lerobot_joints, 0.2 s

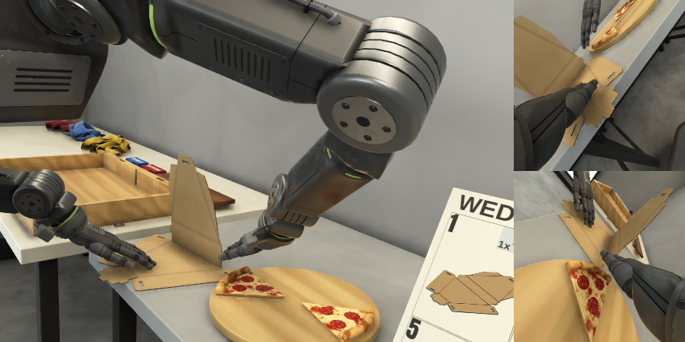R joints 49 72 -97 115 71 -19 -33, 354 -227 832, 12 -2 -99, 31 95 1, 25, tips 47 87 63, 24 120 81, 3 128 86, -15 122 82, -34 103 71. L joints -28 23 -43 122 -18 -48 22, 231 31 784, 6 -3 -100, -85 52 -6, 25, tips 46 -87 63, 23 -120 81, 4 -129 85, -15 -122 81, -34 -104 71. Torso joints 806. Base. Camera -243 -665 1190, 78 59 -21, 61 -79 7
{"right_j1.pos": 49.2, "right_j2.pos": 71.9, "right_j3.pos": -96.8, "right_j4.pos": 114.6, "right_j5.pos": 70.7, "right_j6.pos": -18.7, "right_j7.pos": -33.0, "right_grip.pos": 31, "right_thumb_x.pos": 47.1, "right_thumb_y.pos": 87.1, "right_thumb_z.pos": 62.6, "right_index_x.pos": 23.5, "right_index_y.pos": 120.5, "right_index_z.pos": 81.4, "right_middle_x.pos": 3.4, "right_middle_y.pos": 128.4, "right_middle_z.pos": 85.6, "right_ring_x.pos": -14.9, "right_ring_y.pos": 122.0, "right_ring_z.pos": 81.6, "right_little_x.pos": -33.6, "right_little_y.pos": 103.2, "right_little_z.pos": 71.5, "left_j1.pos": -28.0, "left_j2.pos": 23.2, "left_j3.pos": -42.8, "left_j4.pos": 122.1, "left_j5.pos": -18.0, "left_j6.pos": -47.9, "left_j7.pos": 22.4, "left_grip.pos": 31, "left_thumb_x.pos": 46.2, "left_thumb_y.pos": -87.2, "left_thumb_z.pos": 62.5, "left_index_x.pos": 22.5, "left_index_y.pos": -120.3, "left_index_z.pos": 80.9, "left_middle_x.pos": 4.0, "left_middle_y.pos": -129.3, "left_middle_z.pos": 85.0, "left_ring_x.pos": -15.0, "left_ring_y.pos": -121.6, "left_ring_z.pos": 81.4, "left_little_x.pos": -33.9, "left_little_y.pos": -103.6, "left_little_z.pos": 71.4, "t1.pos": 806.4, "forward.pos": 0.0, "left.pos": 0.0, "turn_left.pos": 0.0}

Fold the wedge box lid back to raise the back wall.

{"right_j1.pos": 40.3, "right_j2.pos": 71.8, "right_j3.pos": -91.9, "right_j4.pos": 120.0, "right_j5.pos": 52.2, "right_j6.pos": -21.2, "right_j7.pos": -8.1, "right_grip.pos": 30, "right_thumb_x.pos": 47.1, "right_thumb_y.pos": 87.1, "right_thumb_z.pos": 62.7, "right_index_x.pos": 23.1, "right_index_y.pos": 120.3, "right_index_z.pos": 81.6, "right_middle_x.pos": 3.4, "right_middle_y.pos": 128.5, "right_middle_z.pos": 85.5, "right_ring_x.pos": -14.8, "right_ring_y.pos": 122.0, "right_ring_z.pos": 81.3, "right_little_x.pos": -33.4, "right_little_y.pos": 102.8, "right_little_z.pos": 71.7, "left_j1.pos": -26.4, "left_j2.pos": 22.6, "left_j3.pos": -43.1, "left_j4.pos": 121.0, "left_j5.pos": -15.5, "left_j6.pos": -51.7, "left_j7.pos": 21.4, "left_grip.pos": 13, "left_thumb_x.pos": 46.2, "left_thumb_y.pos": -87.2, "left_thumb_z.pos": 62.5, "left_index_x.pos": 22.5, "left_index_y.pos": -119.5, "left_index_z.pos": 81.7, "left_middle_x.pos": 3.9, "left_middle_y.pos": -101.3, "left_middle_z.pos": 106.0, "left_ring_x.pos": -15.0, "left_ring_y.pos": -121.5, "left_ring_z.pos": 81.5, "left_little_x.pos": -34.1, "left_little_y.pos": -104.6, "left_little_z.pos": 70.7, "t1.pos": 805.7, "forward.pos": -0.1, "left.pos": 0.0, "turn_left.pos": 0.0}
